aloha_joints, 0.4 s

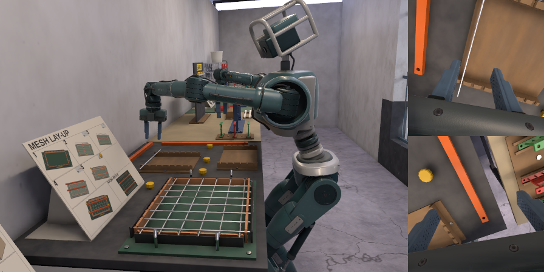R joints 109 82 -93 126 -78 102 -123, 329 -339 160, -1 -1 -100, -19 -98 1, 110. L joints 101 4 -103 50 102 -84 -42, 601 32 125, 9 0 -100, -99 -5 -9, 44. Torso joints 316. Base. Camera 146 1391 436, 16 -96 -22, -99 -15 -5
[1.757, 0.067, -1.792, 0.878, 1.782, -1.468, -0.733, 0.40, 1.904, 1.428, -1.617, 2.202, -1.363, 1.779, -2.154, 1.00, 0.316, 0.000, 0.000, 0.000]

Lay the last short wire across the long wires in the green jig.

[1.743, 0.013, -1.783, 0.783, 1.773, -1.469, -0.813, 0.40, 1.904, 1.429, -1.618, 2.201, -1.363, 1.778, -2.156, 1.00, 0.316, 0.000, 0.000, 0.000]
